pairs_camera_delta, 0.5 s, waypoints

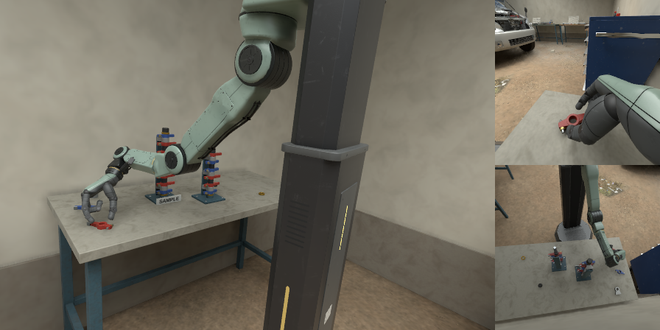R -511 182 970, 29 92 -25, -77 7 -63, 24, tips 19 26 148, 20 87 149, 8 52 89, -13 48 80. Base. Camera 1205, 9 -97 -21

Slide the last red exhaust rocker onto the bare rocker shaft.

position x=+2 y=+21 z=-1 rotation rx=+0.0 ry=-0.6 rz=+0.3 grip=-1 thumb thumb_x=+0 thumb_y=+0 thumb_z=+0 index index_x=+0 index_y=-1 index_z=+0 middle middle_x=+0 middle_y=+0 middle_z=+0 ring ring_x=+0 ring_y=+0 ring_z=-1 | base forward=+0 left=+0 turn_left=+0.0
